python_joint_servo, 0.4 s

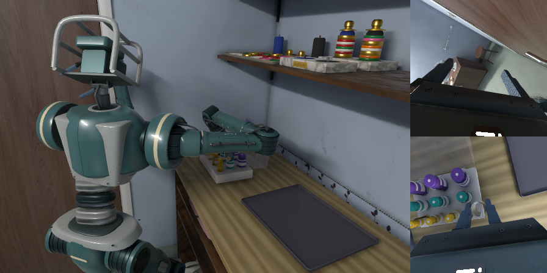R joints 83 65 -80 124 -115 103 107, 426 -324 161, 27 -34 -90, -78 -62 0, 30. L joints 67 -16 0 115 43 110 108, 243 330 452, -49 75 -44, 45 -22 -87, 110. Torso joints 347. Base. Camera -659 -573 667, 88 30 -36, 32 -95 1
right.servo_j([1.448, 1.130, -1.405, 2.166, -2.006, 1.790, 1.867])
right.gripper.move(0.030)
left.servo_j([1.172, -0.276, -0.005, 2.008, 0.759, 1.921, 1.878])
left.gripper.move(0.110)
torso.move(0.347)
base.move(0.000, 0.000, 0.000)

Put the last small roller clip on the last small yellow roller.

right.servo_j([1.446, 0.970, -1.403, 2.092, -2.005, 1.846, 1.962])
right.gripper.move(0.026)
left.servo_j([1.171, -0.276, -0.006, 2.009, 0.758, 1.921, 1.878])
